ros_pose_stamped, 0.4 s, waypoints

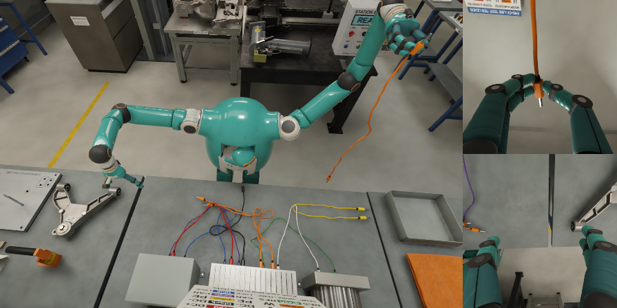R 346 -500 1077, -1 -1 -100, 1 -100 1, 126, tips 0 -75 146, 12 74 147, -12 74 147. L 157 477 1649, 100 -1 -8, 1 100 -1, 9, tips 0 11 145, 12 -15 146, -12 -15 147. Base. Camera 799 26 1972, -59 -5 -80, -8 100 0
right_pose: {position: {x: 0.3457, y: -0.5005, z: 1.0765}, orientation: {x: 1.000, y: 0.005, z: -0.004, w: 0.003}}
right_gripper: {position: 0.1261}
right_thumb: {thumb_x: 0.0000, thumb_y: -0.0750, thumb_z: 0.1456}
right_index: {index_x: 0.0115, index_y: 0.0737, index_z: 0.1467}
right_middle: {middle_x: -0.0115, middle_y: 0.0737, middle_z: 0.1467}
left_pose: {position: {x: 0.1568, y: 0.4772, z: 1.6488}, orientation: {x: 0.000, y: 0.736, z: -0.007, w: 0.677}}
left_gripper: {position: 0.0089}
left_thumb: {thumb_x: 0.0000, thumb_y: 0.0114, thumb_z: 0.1448}
left_index: {index_x: 0.0115, index_y: -0.0145, index_z: 0.1462}
left_middle: {middle_x: -0.0115, middle_y: -0.0146, middle_z: 0.1470}
base: {forward: 0.0000, left: 0.0000, turn_left: 0.000}

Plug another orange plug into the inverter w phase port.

right_pose: {position: {x: 0.3455, y: -0.5006, z: 1.0764}, orientation: {x: 1.000, y: 0.005, z: -0.004, w: 0.003}}
right_thumb: {thumb_x: 0.0000, thumb_y: -0.0749, thumb_z: 0.1456}
right_index: {index_x: 0.0115, index_y: 0.0736, index_z: 0.1468}
right_middle: {middle_x: -0.0115, middle_y: 0.0736, middle_z: 0.1468}
left_pose: {position: {x: 0.1566, y: 0.4773, z: 1.6640}, orientation: {x: 0.000, y: 0.733, z: -0.006, w: 0.680}}
left_gripper: {position: 0.0000}
left_thumb: {thumb_x: 0.0000, thumb_y: -0.0098, thumb_z: 0.1335}
left_index: {index_x: 0.0115, index_y: 0.0016, index_z: 0.1390}
left_middle: {middle_x: -0.0115, middle_y: 0.0048, middle_z: 0.1386}
base: {forward: 0.0000, left: 0.0001, turn_left: 0.000}
